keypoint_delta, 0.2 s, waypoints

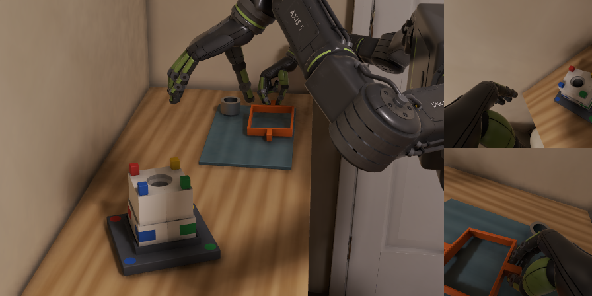R 151 760 1886, -4 91 -42, -99 2 12, 9, tips 15 33 124, 24 58 125, 6 57 125, -10 40 62, -21 40 56. L -13 414 1063, 0 100 0, 99 0 -12, 96, tips 15 12 123, 21 -106 124, 4 -106 125, -13 -107 122, -28 -104 102. Base. Camera 823, 0 43 90, 100 0 0

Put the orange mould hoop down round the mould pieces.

R500497500491499501509499499t501516495i498491497m500494497r500500498l500500499 L500500500 B500500500
